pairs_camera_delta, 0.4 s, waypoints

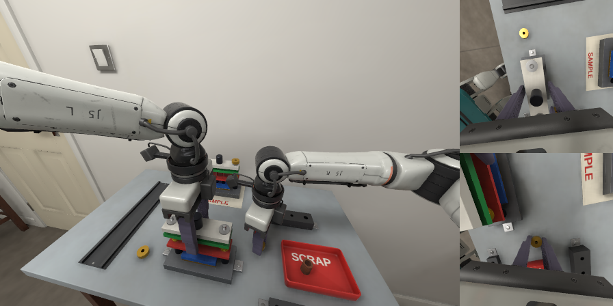R 83 254 428, 0 89 45, 51 -39 77, 27. L -73 186 356, 0 89 45, 19 -44 88, 62. Base. Camera 433, 0 -89 -45

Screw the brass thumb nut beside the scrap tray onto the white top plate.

R: position x=-9 y=-54 z=-31 rotation rx=+0.0 ry=-3.4 rz=-1.7 grip=-27 | L: position x=+0 y=-46 z=-23 rotation rx=-0.1 ry=-0.1 rz=+0.0 | base forward=+0 left=+0 turn_left=+0.0
